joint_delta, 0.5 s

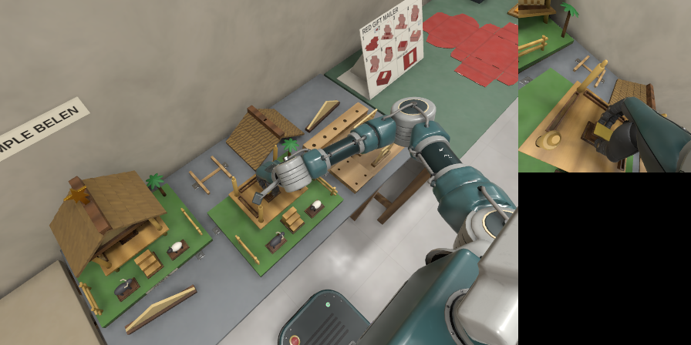R joints 72 42 -92 114 40 -81 81, 509 -88 105, -10 -6 -99, 99 -7 -10, 21, tips 15 28 124, 24 64 126, 6 65 125, -9 40 62, -20 38 54. Torso joints 741. Base. Camera 213 198 897, 39 -33 -86, -67 -74 -2

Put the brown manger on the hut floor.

R468531500529424547541485t502516495i499491498m500494497r500500501l501500500 B500500500
